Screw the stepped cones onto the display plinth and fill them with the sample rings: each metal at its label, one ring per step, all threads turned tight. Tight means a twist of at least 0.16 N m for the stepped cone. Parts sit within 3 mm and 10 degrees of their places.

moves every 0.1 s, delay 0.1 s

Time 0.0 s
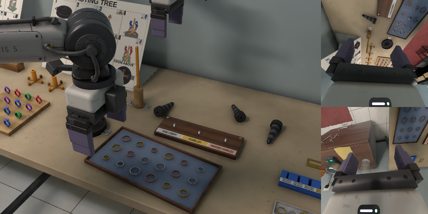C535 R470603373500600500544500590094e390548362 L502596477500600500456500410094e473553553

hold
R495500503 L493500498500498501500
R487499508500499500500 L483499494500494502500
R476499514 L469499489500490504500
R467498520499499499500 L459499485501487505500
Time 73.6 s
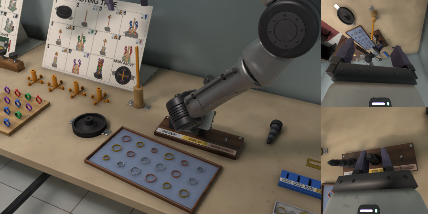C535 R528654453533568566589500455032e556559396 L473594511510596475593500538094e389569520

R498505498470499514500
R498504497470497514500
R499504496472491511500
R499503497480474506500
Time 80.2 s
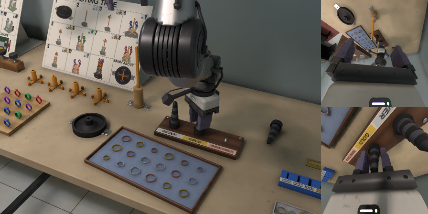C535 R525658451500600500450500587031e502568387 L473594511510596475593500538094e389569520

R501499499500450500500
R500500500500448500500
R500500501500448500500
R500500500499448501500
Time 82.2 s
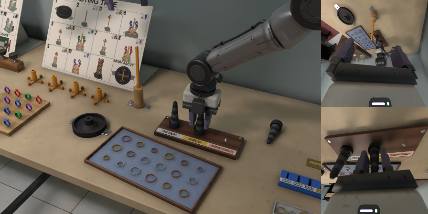C535 R526658451500600500598500482031e574554419 L473594511510596475593500538094e389569520

R500500500500448500500
R500500500500448501500e507496520
R500500500499448500500
R500500500499452500500
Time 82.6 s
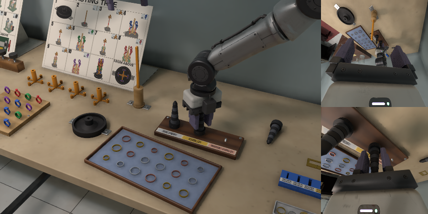C535 R526658451501600500582500557031e577553428 L473594511510596475593500538094e389569520

R500500501500470500500
hold
hold
hold
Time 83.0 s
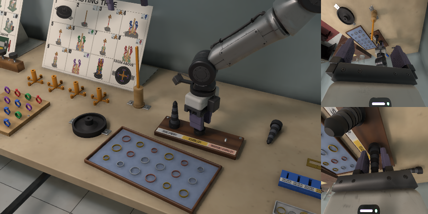C535 R526658451501600500564500577031e578552432 L473594511510596475593500538094e389569520

R500500500500500500469
hold
hold
hold
hold
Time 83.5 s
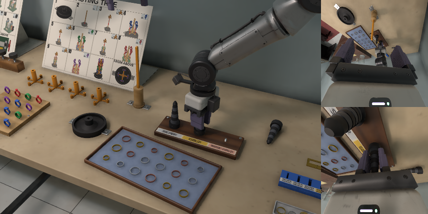C535 R526658451501600500564500577021e578552432 L473594511510596475593500538094e389569520

hold
R499500500500504501500
R499500500500522501500
R499500500500541500500
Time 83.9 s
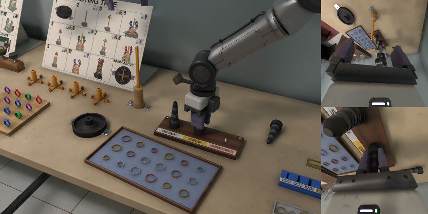C535 R526658451501600500569500572020e578552430 L473594511510596475593500538094e389569520

R499500500500550500500
R499500500500552500500
R499500500500553500500
R499500500500553500500
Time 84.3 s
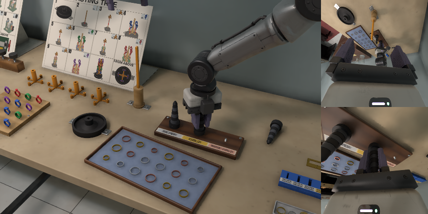C535 R526658451500600500599500516020e576554423 L473594511510596475593500538094e389569520

R499500500500552500500
R500500500500552500500
R500500500500552499500e485505475
R500500500500551499500
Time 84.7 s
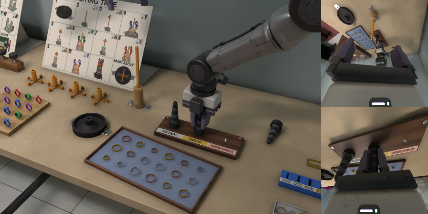C535 R526658451500600499580500440020e571555414 L473594511510596475593500538094e389569520

R500500500500552499500
R500500500500552499500
R500500500500552499500
R500500500500552499500
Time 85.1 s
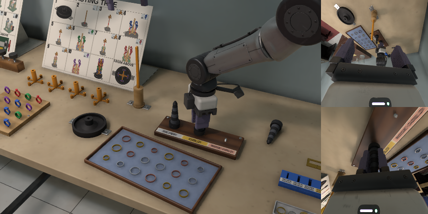C535 R526658451500600500514500401020e564558403 L473594511510596475593500538094e389569520

R500500500500552500500
R500500500500552500500
R500500500500552499500
R500500500500551499500e463508478
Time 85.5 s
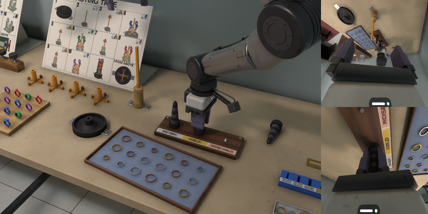C535 R526658451500600499440500420020e553560394 L473594511510596475593500538094e389569520

R500500500501551499500
R500500500501551499500
R499500500500552500500
R499500500500552500500
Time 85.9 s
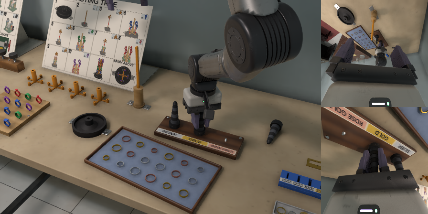C535 R526658451500600500401500486020e537564386 L473594511510596475593500538094e389569520

R499500500500552499500
R499500500500551499500
R499500500500551499500
R499500500500548499500
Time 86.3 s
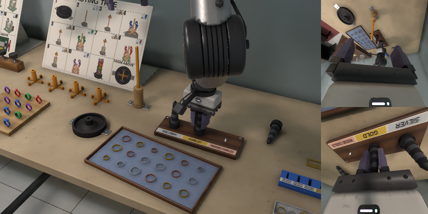C535 R526658451500600500421500561020e516566384 L473594511510596475593500538094e389569520

R499500500500530499500
hold
hold
hold
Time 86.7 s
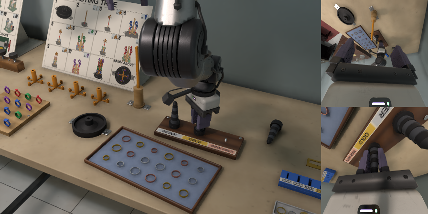C535 R526658451500600500457500590020e502568387 L473594511510596475593500538094e389569520

R498500500500499500511
hold
hold
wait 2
R500500502
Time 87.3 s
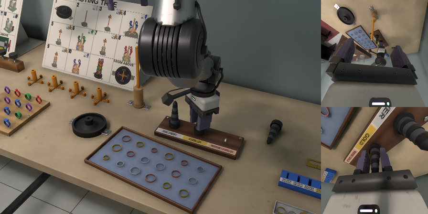C535 R526658451500600500457500590031e502568387 L473594511510596475593500538094e389569520

R500500501500488500500
R500500501500467500500
R501500501500453500500
R501500500500449500500
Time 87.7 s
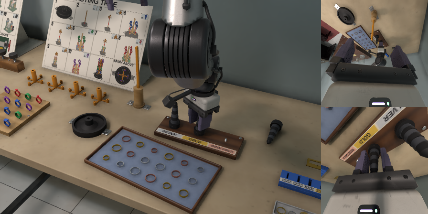C535 R526658451501600500430501571031e513567384 L473594511510596475593500538094e389569520

R500500500500448500500
R500500500499448501500
R500500500499448501500
R501500500500448501500
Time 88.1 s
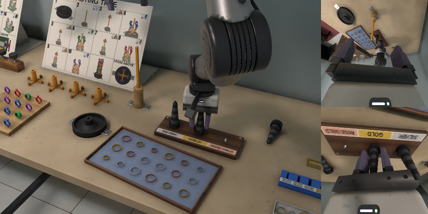C535 R526658451501600500401501510031e530565385 L473594511510596475593500538094e389569520

R500500500500448501500
R500499500500449500500
R500499500500449500500
R500500500499448501500
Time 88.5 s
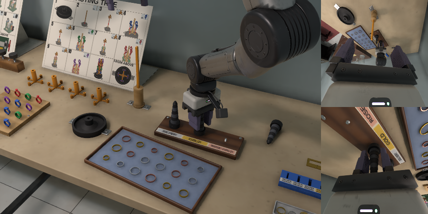C535 R526658451501600500429501429031e552561393 L473594511510596475593500538094e389569520

R501500500499448501500
R501500501500449501500
R500500500500448501500
R500500500500448500500
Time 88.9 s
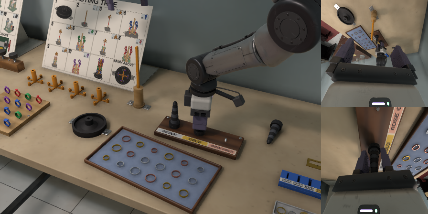C535 R526658451500600500501500400031e564558403 L473594511510596475593500538094e389569520

R500500500500449500500
R500500500499449500500
R500500500499448500500
R500500501500448501500
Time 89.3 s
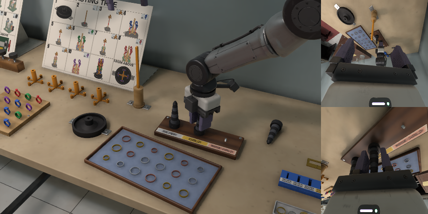C535 R526658451501600500572499430031e571556413 L473594511510596475593500538094e389569520

R500500500500449501500
R500500500499449500500
R499500500499449500500
R500500501500448501500
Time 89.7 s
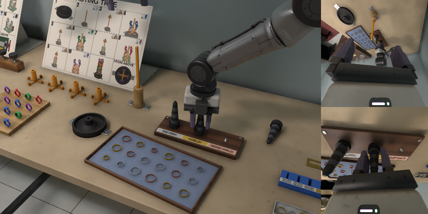C535 R526658451501600500600499492031e575554421 L473594511510596475593500538094e389569520

R500500500500448501500e506496520
R500500500499448500500
R499500500499460500500
R500499501500482500500
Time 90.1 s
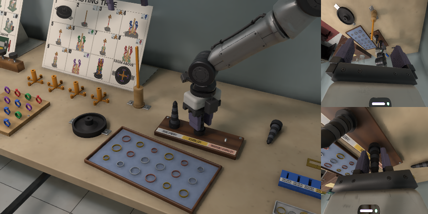C535 R526658451500600499576500565031e578553430 L473594511510596475593500538094e389569520

R501499499500496500500
R500500499
hold
hold
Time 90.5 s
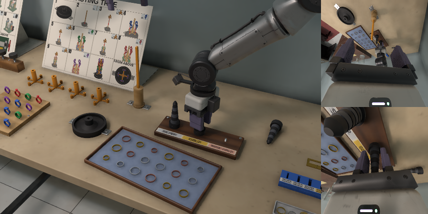C535 R526658451501600500564500577031e578552433 L473594511510596475593500538094e389569520

R500500499500500500469
hold
R500500500
hold
hold
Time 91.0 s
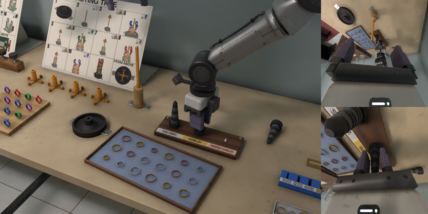C535 R526658451500600500564500577024e578552433 L473594511510596475593500538094e389569520

hold
R500500500500504500500
R500500500500522500500
R499500500500541500500
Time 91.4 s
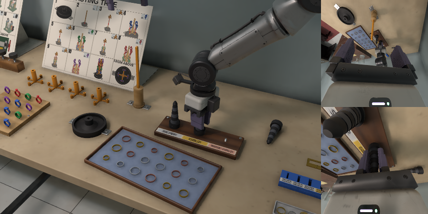C535 R526658451501600500569500572020e578553431 L473594511510596475593500538094e389569520

R499500500500550500500
R500500500500552500500
R500500500501552500500
R500500500501552500500
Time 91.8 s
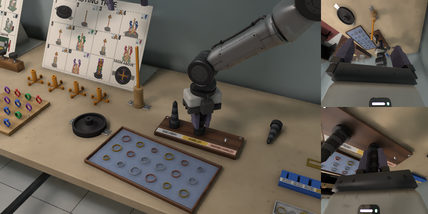C535 R526658451500600499600500506020e575554421 L473594511510596475593500538094e389569520

R500500500500552499500
R500500500500552499500
R500500500500552499500e485506475
R500500500500552499500
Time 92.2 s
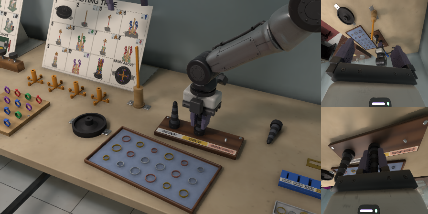C535 R526658451500600500580500441020e571556414 L473594511510596475593500538094e389569520

R500500500500552499500
R500500500500551499500
R500501500500552499500
R500501500500552499500
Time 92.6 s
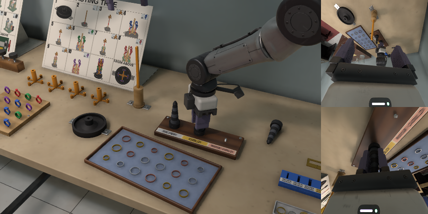C535 R526658451500600500505500400020e562558401 L473594511510596475593500538094e389569520

R500501500500552500500
R500501500500552500500
R499501500500552499500
R499501500500551499500e463507479
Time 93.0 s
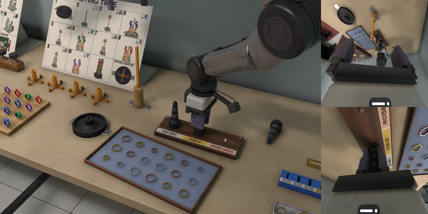C535 R526658451500600500440500420020e554560394 L473594511510596475593500538094e389569520

R499501500500551500500
R499501500500552500500
R499501500500552499500
R499501500500552499500
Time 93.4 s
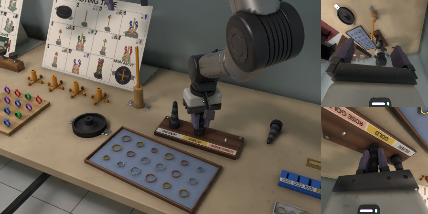C535 R526658451500600499400500496020e532564386 L473594511510596475593500538094e389569520

R499501500500552499500
R499501500500551499500
R499501500500551499500
R499501500500548499500
